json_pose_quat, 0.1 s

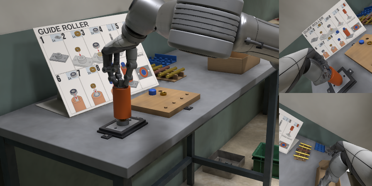R 608 -161 326, 0 0 -100, 98 -18 0, 104, tips 9 -10 133, 25 112 135, 7 113 135, -11 113 131. L 534 407 140, 4 1 -100, -100 -2 -4, 13, tips 16 -36 134, 25 -66 135, 7 -65 135, -11 -43 71. Camera -243 1112 446, 67 -67 -31, -71 -70 -4
{"right": {"position": [0.608, -0.161, 0.326], "rotation": [0.001, -0.768, -0.640, -0.001], "gripper": 0.104, "thumb": [0.009, -0.010, 0.133], "index": [0.025, 0.112, 0.135], "middle": [0.007, 0.113, 0.135], "ring": [-0.011, 0.113, 0.131]}, "left": {"position": [0.534, 0.407, 0.140], "rotation": [0.017, -0.713, 0.701, -0.012], "gripper": 0.013, "thumb": [0.016, -0.036, 0.134], "index": [0.025, -0.066, 0.135], "middle": [0.007, -0.065, 0.135], "ring": [-0.011, -0.043, 0.071]}}

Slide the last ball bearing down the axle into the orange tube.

{"right": {"position": [0.610, -0.160, 0.325], "rotation": [0.001, -0.768, -0.640, 0.000]}, "left": {"position": [0.534, 0.408, 0.135], "rotation": [0.011, -0.713, 0.701, -0.010], "gripper": 0.023, "thumb": [0.015, -0.031, 0.135], "index": [0.026, -0.068, 0.135], "middle": [0.008, -0.074, 0.138]}}
